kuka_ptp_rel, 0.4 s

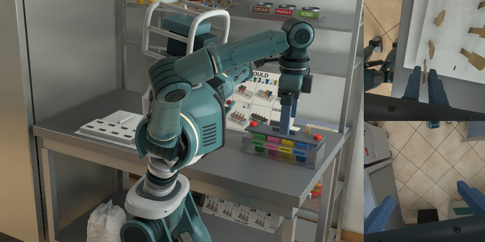R joints -16 141 43 82 -41 108 -152, 387 -294 492, 0 0 -100, 0 100 0, 110. L joints 104 79 87 127 95 79 -37, -184 421 102, 0 0 -100, 17 99 0, 14. Torso joints 422. Base. Camera 520 -1452 930, -30 88 -36, 94 33 2

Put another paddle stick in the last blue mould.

L: PTP_REL {A1 0.07, A2 0.05, A3 0.08, A4 -0.05, A5 0.08, A6 -0.12, A7 0.00}
L: GRIP(0.1)
